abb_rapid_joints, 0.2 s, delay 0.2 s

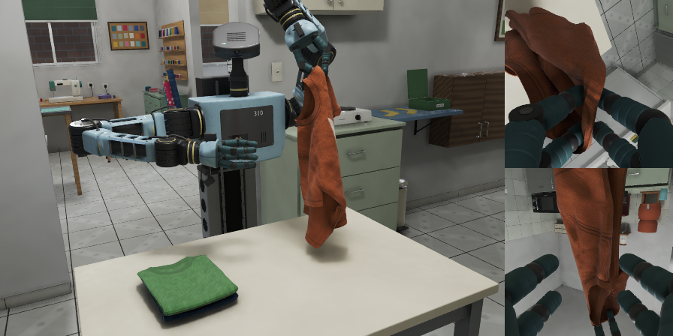R joints 100 93 -105 134 -2 19 -3, 441 -140 287, 48 87 -4, -88 48 0, 50, tips 19 -33 131, 19 33 131, -19 34 131, -19 -33 131. L joints 143 -3 -100 50 -74 110 104, 498 32 488, 46 27 -85, 41 78 47, 0, tips 17 8 132, 19 -7 133, -19 -6 133, -19 9 133. Torso joints 633. Base. Camera 1395 -575 548, -87 40 -27, 42 90 -4
T_ROB_R: MoveAbsJ [99.8,92.6,-104.7,134.0,-1.9,19.4,-2.9], vmax, fine, tool0;
T_ROB_R: g_MoveTo 49.5;
T_ROB_R: Set_thumb [18.5,-32.8,131.1];
T_ROB_R: Set_index [18.6,33.0,131.1];
T_ROB_R: Set_middle [-18.6,33.6,131.0];
T_ROB_R: Set_ring [-18.6,-33.2,130.8];
T_ROB_L: MoveAbsJ [142.8,-2.9,-100.4,49.7,-74.2,109.5,104.0], vmax, fine, tool0;
T_ROB_L: g_MoveTo 0.0;
T_ROB_L: Set_thumb [17.4,7.8,132.0];
T_ROB_L: Set_index [18.6,-7.5,133.1];
T_ROB_L: Set_middle [-18.6,-5.9,132.9];
T_ROB_L: Set_ring [-18.6,9.0,132.5];
Set_torso [632.5];
Set_base [0.0,0.0,0.0];

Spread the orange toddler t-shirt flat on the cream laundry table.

T_ROB_R: MoveAbsJ [99.6,92.8,-106.0,134.9,1.5,17.8,-7.7], vmax, fine, tool0;
T_ROB_R: g_MoveTo 49.6;
T_ROB_R: Set_thumb [18.5,-32.5,130.9];
T_ROB_R: Set_index [18.6,33.3,131.1];
T_ROB_R: Set_ring [-18.6,-33.6,130.8];
T_ROB_L: MoveAbsJ [141.4,-7.7,-101.9,41.9,-73.5,112.7,111.8], vmax, fine, tool0;
T_ROB_L: Set_thumb [18.5,-23.1,111.7];
T_ROB_L: Set_index [18.6,35.6,98.0];
T_ROB_L: Set_middle [-18.6,36.4,98.1];
T_ROB_L: Set_ring [-18.6,-32.4,99.8];
Set_base [-0.1,0.1,0.0];
